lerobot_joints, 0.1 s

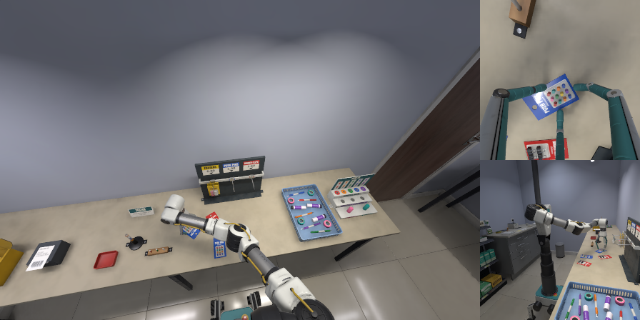R joints 64 -19 -75 54 55 -93 78, 564 248 17, 0 0 -100, 98 -18 0, 64, tips 0 -39 199, 33 19 199, -33 19 199. Torso joints 414. Base. Camera 67 -13 1100, 69 -11 -72, -15 -99 0
{"j1.pos": 63.7, "j2.pos": -18.7, "j3.pos": -74.7, "j4.pos": 54.0, "j5.pos": 55.2, "j6.pos": -92.9, "j7.pos": 78.5, "grip.pos": 37, "thumb_x.pos": 0.0, "thumb_y.pos": -38.6, "thumb_z.pos": 199.1, "index_x.pos": 33.4, "index_y.pos": 19.4, "index_z.pos": 199.3, "middle_x.pos": -33.3, "middle_y.pos": 19.5, "middle_z.pos": 199.4, "t1.pos": 413.6, "forward.pos": 0.0, "left.pos": 0.0, "turn_left.pos": 0.0}

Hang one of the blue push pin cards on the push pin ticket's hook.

{"j1.pos": 63.6, "j2.pos": -18.7, "j3.pos": -74.7, "j4.pos": 54.0, "j5.pos": 55.2, "j6.pos": -92.8, "j7.pos": 78.5, "grip.pos": 36, "thumb_x.pos": 0.0, "thumb_y.pos": -36.7, "thumb_z.pos": 199.1, "index_x.pos": 31.5, "index_y.pos": 18.4, "index_z.pos": 199.4, "middle_x.pos": -31.2, "middle_y.pos": 18.0, "middle_z.pos": 199.4, "t1.pos": 413.7, "forward.pos": 0.0, "left.pos": -0.2, "turn_left.pos": 0.0}
